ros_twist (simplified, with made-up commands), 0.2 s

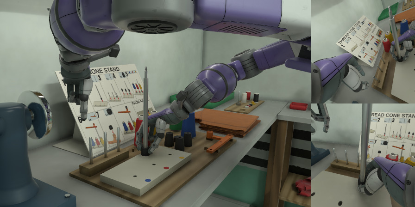R 512 96 50, 3 50 -87, 100 -5 1, 19, tips 14 29 124, 24 63 125, 6 64 125, -10 41 60. L 576 273 184, 0 0 -100, -77 64 0, 10, tips 15 -29 124, 15 -64 125, 6 -43 75, -10 -40 66. Base. Camera 41 734 360, 55 -81 -21, -82 -57 1

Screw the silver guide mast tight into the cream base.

right_twist: {linear: {x: -0.004, y: -0.002, z: -0.001}, angular: {x: 0.00, y: 0.00, z: -0.89}}
right_gripper: {position: 0.004}
right_thumb: {thumb_x: 0.002, thumb_y: 0.006, thumb_z: -0.003}
right_index: {index_x: -0.004, index_y: -0.007, index_z: -0.005}
right_middle: {middle_x: 0.001, middle_y: -0.007, middle_z: -0.004}
right_ring: {ring_x: 0.000, ring_y: 0.003, ring_z: -0.008}
left_twist: {linear: {x: 0.000, y: 0.000, z: 0.000}, angular: {x: 0.00, y: 0.00, z: 0.00}}
left_gripper: {position: 0.010}
left_thumb: {thumb_x: 0.000, thumb_y: 0.000, thumb_z: 0.000}
left_index: {index_x: 0.000, index_y: 0.000, index_z: 0.000}
left_middle: {middle_x: 0.000, middle_y: 0.000, middle_z: 0.000}
left_ring: {ring_x: 0.000, ring_y: 0.000, ring_z: 0.000}
cmd_vel: {linear: {x: 0.000, y: 0.000}, angular: {z: 0.00}}
